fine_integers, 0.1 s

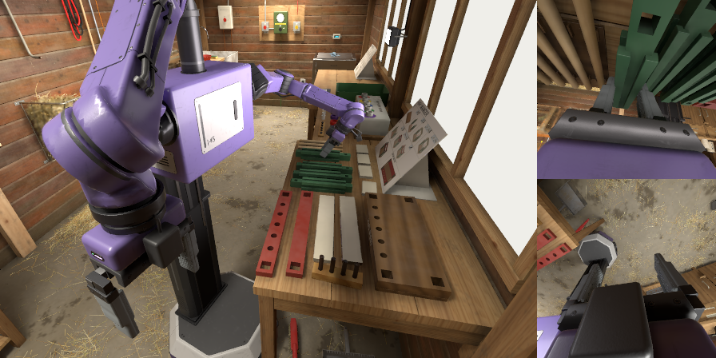R 366 -459 328, 0 0 -100, 0 -100 0, 94. L 271 512 73, -48 -13 -87, 26 -96 0, 39. Base. Camera 604 -593 638, -41 74 -53, 88 48 -2
36639,-45880,32779,31410,12,8,9400,27126,51245,7267,29458,3957,-7782,3929,0,0,0

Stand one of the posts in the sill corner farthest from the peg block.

36623,-45884,32779,31409,18,14,9400,27143,51153,9714,29436,3954,-7866,2938,1,0,-2
